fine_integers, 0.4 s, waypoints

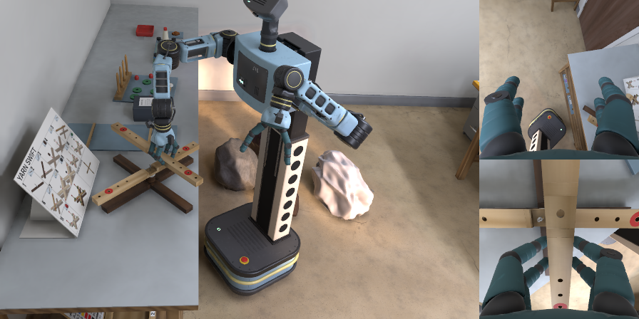R 503 8 141, 0 0 -100, -96 -26 0, 28, tips 19 -21 130, 19 24 131, -19 24 131, -19 -21 130. L 402 471 436, 42 24 -88, 73 -67 16, 112, tips 19 66 131, 19 -66 131, -19 -66 131, -19 66 131. Base. Camera 1076 1238 1196, -48 -63 -61, -83 56 7
50306,797,14074,24943,-19054,58,2846,1921,-2052,13012,1857,2414,13081,-1857,2396,13089,-1857,-2073,13037,40185,47059,43565,-27209,-12653,-7658,11170,1857,6610,13105,1857,-6605,13106,-1857,-6605,13106,-1857,6613,13102,0,0,0

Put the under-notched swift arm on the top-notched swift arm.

53583,3191,12721,24788,-19227,108,1379,1907,1340,11110,1857,-2668,9191,-1857,-2783,9095,-1857,2718,9347,40211,47125,43529,-27214,-12655,-7645,11170,1857,6610,13105,1857,-6605,13106,-1857,-6605,13105,-1857,6613,13102,-11,5,1
